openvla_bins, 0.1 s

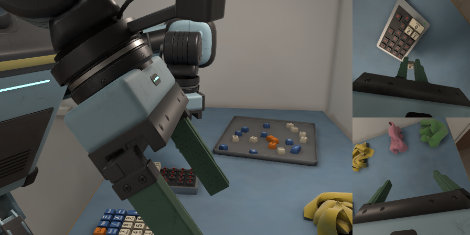R 25 73 294, 55 82 15, -15 28 -95, 110. L 13 60 842, 0 96 29, -30 -28 91, 17. Base. Camera 363, 1 -96 -28

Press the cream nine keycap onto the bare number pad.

128 128 128 128 128 128 255 121 134 116 129 148 134 27 128 128 128
